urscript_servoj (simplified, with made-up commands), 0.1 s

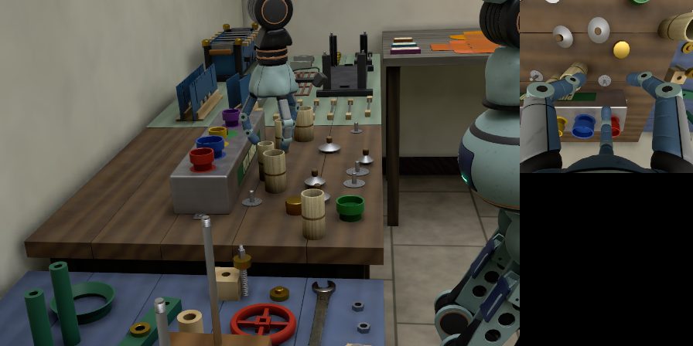R joints -20 27 103 -4 42 -37, 454 171 944, 1 0 -100, 50 87 0, 67, tips 0 -41 146, 35 21 146, -36 21 146. Torso joints 288. Base. Camera 252 1434 1352, 17 -92 -35, -98 -16 -6
servoj([-0.3541, 0.4778, 1.8015, -0.0649, 0.7402, -0.6527])
rq_move(136)
set_thumb([0.000, -0.041, 0.146])
set_index([0.035, 0.021, 0.146])
set_middle([-0.036, 0.021, 0.146])
set_torso([0.288])
set_base([0.000, 0.000, 0.0000])

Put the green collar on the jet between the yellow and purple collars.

servoj([-0.4261, 0.4372, 1.9352, -0.0784, 0.6567, -0.5670])
rq_move(135)
set_index([0.036, 0.021, 0.146])
set_middle([-0.036, 0.020, 0.147])
